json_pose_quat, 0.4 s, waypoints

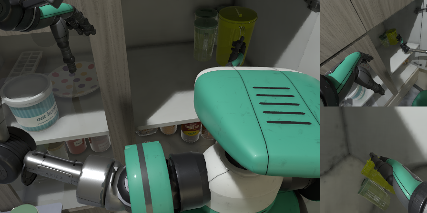R 633 -215 1321, 95 20 24, 16 -97 18, 0, tips 64 96 80, 23 80 105, 5 84 111, -13 79 106, -32 68 92. L 239 305 1587, 13 -30 -95, -90 36 -23, 96, tips 15 12 123, 21 -106 124, 4 -106 125, -13 -107 122, -28 -104 102. Camera -316 228 1884, 74 -13 -66, -18 -98 -1
{"right": {"position": [0.633, -0.215, 1.321], "rotation": [0.007, -0.606, -0.121, -0.786], "gripper": 0.000, "thumb": [0.064, 0.096, 0.080], "index": [0.023, 0.080, 0.105], "middle": [0.005, 0.084, 0.111], "ring": [-0.013, 0.079, 0.106], "little": [-0.032, 0.068, 0.092]}, "left": {"position": [0.239, 0.305, 1.587], "rotation": [0.030, 0.544, -0.823, 0.163], "gripper": 0.096, "thumb": [0.015, 0.012, 0.123], "index": [0.021, -0.106, 0.124], "middle": [0.004, -0.106, 0.125], "ring": [-0.013, -0.107, 0.122], "little": [-0.028, -0.104, 0.102]}}

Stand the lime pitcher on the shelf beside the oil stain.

{"right": {"position": [0.600, -0.287, 1.333], "rotation": [-0.125, -0.608, 0.051, -0.782], "index": [0.023, 0.081, 0.106], "little": [-0.032, 0.068, 0.091]}, "left": {"position": [0.239, 0.304, 1.587]}}
